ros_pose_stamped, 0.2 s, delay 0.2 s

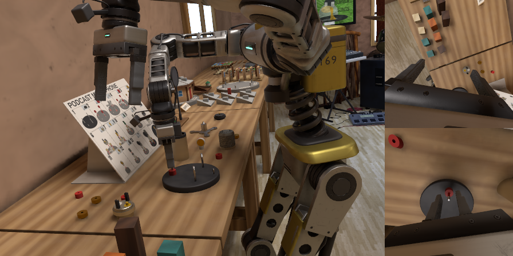R 376 -4 880, 0 0 -100, 1 -100 0, 33. L 444 323 1148, 22 17 -96, 62 -79 0, 110. Base. Camera 345 976 1256, -5 -96 -28, -99 9 -13
right_pose: {position: {x: 0.3756, y: -0.0038, z: 0.8802}, orientation: {x: -1.000, y: -0.004, z: -0.001, w: 0.002}}
right_gripper: {position: 0.0327}
left_pose: {position: {x: 0.4441, y: 0.3225, z: 1.1481}, orientation: {x: -0.936, y: -0.324, z: -0.130, w: 0.044}}
left_gripper: {position: 0.1100}
base: {forward: 0.0000, left: 0.0000, turn_left: 0.000}

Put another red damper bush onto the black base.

right_pose: {position: {x: 0.3812, y: -0.0197, z: 0.9549}, orientation: {x: -0.997, y: 0.076, z: -0.002, w: 0.002}}
left_pose: {position: {x: 0.4440, y: 0.3226, z: 1.1484}, orientation: {x: -0.936, y: -0.324, z: -0.130, w: 0.044}}
